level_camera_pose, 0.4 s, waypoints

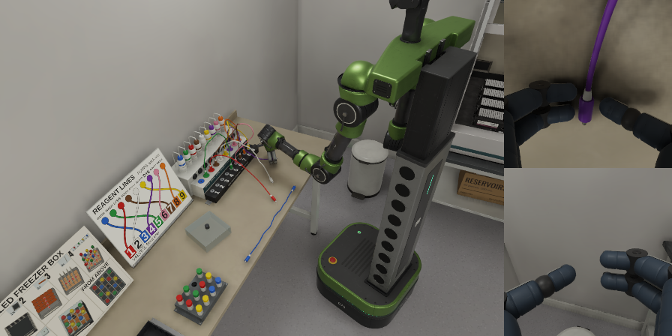R 740 1191 1934, 22 6 97, 97 -8 -21, 22, tips 0 -20 130, 12 19 131, -12 19 131. L 12 1321 1536, 11 99 0, -9 1 100, 21, tips 0 19 128, 12 -18 130, -12 -19 131. Base. Camera 2121, -5 67 74, 100 7 0
R685798734522506597597492479022t500500500i500500500m500500500 L503830634511599500491501600021t500500500i500500500m500500500 B500500500

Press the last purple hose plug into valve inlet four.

R685798734521506597597492479023 L503832634512599500491501600008t500494502i500508501m500509500
